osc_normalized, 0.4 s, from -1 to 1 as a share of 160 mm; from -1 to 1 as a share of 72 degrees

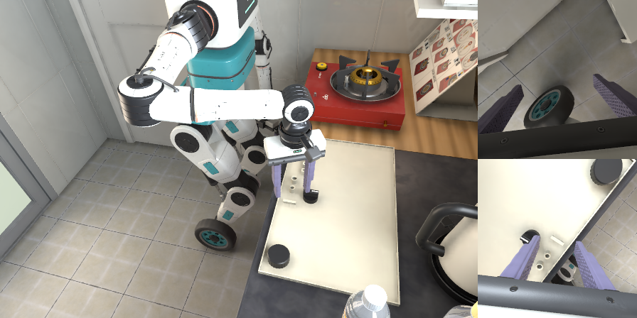R 375 -457 857, 0 0 -100, -89 -45 0, 64. L 100 318 288, -2 -6 -100, 88 -48 1, 128. Base. Camera 463 -1016 1512, -27 67 -69, 95 30 -8

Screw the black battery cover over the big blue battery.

[0.005, -0.580, -0.063, -0.002, -0.003, -0.112, 0.00, 0.000, 0.000, 0.000, 0.000, 0.000, 0.000, -1.00, 0.000, 0.000, 0.000]
